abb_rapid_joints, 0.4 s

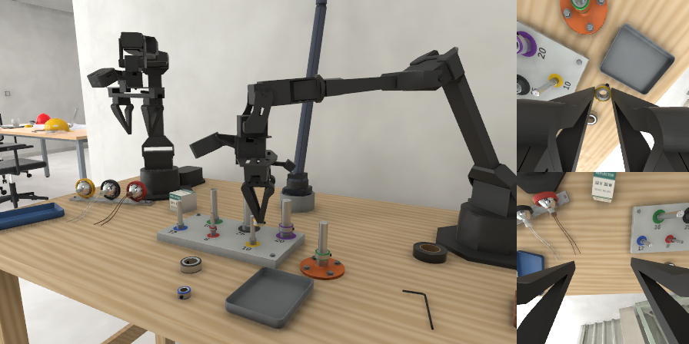R joints 37 -9 97 -1 92 37, 308 -288 240, 0 -2 -100, 0 100 -2, 66. L joints 47 33 62 0 85 -19, 411 96 121, 0 -1 -100, 91 41 0, 19. Camera 929 377 326, -86 -47 -22, -48 88 -1
T_ROB_R: MoveAbsJ [36.9,-9.4,97.5,-0.9,92.4,36.9], vmax, fine, tool0;
T_ROB_R: g_MoveTo 66.0;
T_ROB_L: MoveAbsJ [46.8,32.5,62.1,0.2,84.7,-18.9], vmax, fine, tool0;
T_ROB_L: g_MoveTo 19.1;

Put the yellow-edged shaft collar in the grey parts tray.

T_ROB_L: MoveAbsJ [37.9,38.4,60.6,0.2,81.5,-27.1], vmax, fine, tool0;
T_ROB_L: g_MoveTo 14.1;
